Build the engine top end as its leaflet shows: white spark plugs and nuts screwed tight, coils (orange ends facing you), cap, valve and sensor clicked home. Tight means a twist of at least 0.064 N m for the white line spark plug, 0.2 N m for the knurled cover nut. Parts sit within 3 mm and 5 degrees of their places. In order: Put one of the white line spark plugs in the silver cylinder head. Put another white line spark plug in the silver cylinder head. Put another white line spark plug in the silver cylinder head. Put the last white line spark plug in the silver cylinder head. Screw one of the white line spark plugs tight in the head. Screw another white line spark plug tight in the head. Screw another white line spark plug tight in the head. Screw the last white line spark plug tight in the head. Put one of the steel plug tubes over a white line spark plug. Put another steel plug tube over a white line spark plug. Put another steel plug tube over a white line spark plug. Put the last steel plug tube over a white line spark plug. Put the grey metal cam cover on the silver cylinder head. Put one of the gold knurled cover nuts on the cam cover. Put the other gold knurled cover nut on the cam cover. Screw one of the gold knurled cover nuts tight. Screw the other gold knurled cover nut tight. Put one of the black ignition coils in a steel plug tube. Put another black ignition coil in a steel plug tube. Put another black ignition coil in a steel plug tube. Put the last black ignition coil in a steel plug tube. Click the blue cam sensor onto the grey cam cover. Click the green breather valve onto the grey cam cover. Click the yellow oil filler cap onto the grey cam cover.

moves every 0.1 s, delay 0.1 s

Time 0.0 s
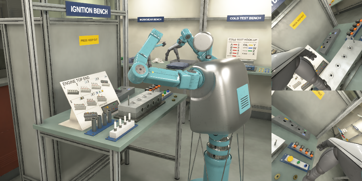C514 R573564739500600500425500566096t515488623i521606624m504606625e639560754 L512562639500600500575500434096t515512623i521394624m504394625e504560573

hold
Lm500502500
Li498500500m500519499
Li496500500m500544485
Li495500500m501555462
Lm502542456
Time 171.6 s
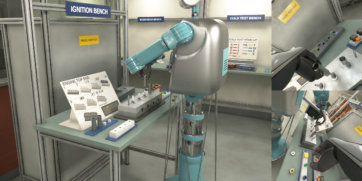C514 R583577749500600500415500447022t515528624i524565626m507566625e663544734 L517588677500600500588500452017t515471624i524439626m506440625e499552605

L500507500502500500500
L499514499503500500500
L499520499
L500524499
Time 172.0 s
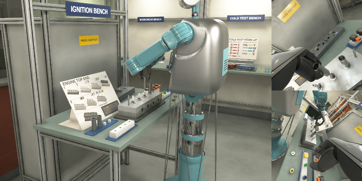C514 R583577749500600500415500447022t515528624i524565626m507566625e663544734 L516592677500600503588501452017t515471624i524439626m506440625e500554603

L500525500
L500523500e503506496
L500518500t504483495i497512495m500506498e502504498
L500513500e502503498
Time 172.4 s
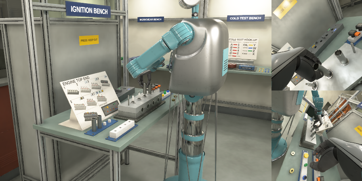C514 R583577749500600500415500447022t515528624i524565626m507566625e663544734 L517602677500600503588501452017t515471624i524439626m506440625e502557600

L500511500
L500511500
hold
L501502500
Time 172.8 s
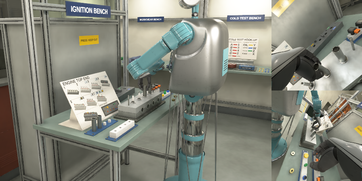C514 R583577749500600500415500447022t515528624i524565626m507566625e663544734 L516607677500600503588501452017t516472624i524439626m506440625e503559599

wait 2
L500500500t501491498i499506498m500503499
Lt499500500i500501500m500501500
Lt500501500i500499500m500499500
Lt500501500i500498500m500498500
Lt500502500i500498500m500497500
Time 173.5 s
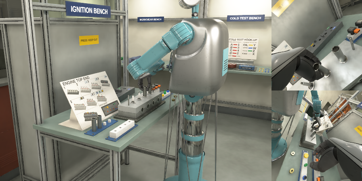C514 R583577749500600500415500447022t515528624i524565626m507566625e663544734 L517607677500600503588501452020t516473625i524438626m506440625e503559599

Lt500502500i500498500m500497500
Lt500508500i499490500m500489500
Lt500508500i500489500m500488500
Lt500505500i500492499
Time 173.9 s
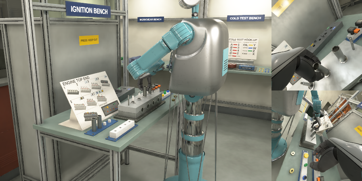C514 R583577749500600500415500447022t515528624i524565626m507566625e663544734 L517607677500600503588501452028t515476625i524433626m506434625e503559599

hold
hold
hold
L500494500
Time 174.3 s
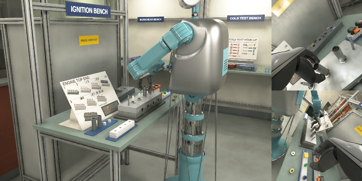C514 R583577749500600500415500447022t515528624i524565626m507566625e663544734 L517607677500600503588501452041t515481625i524425625m506425625e503559599

L500483500
L499474499
L497472496500499500500
L490479486500498500500e489490491
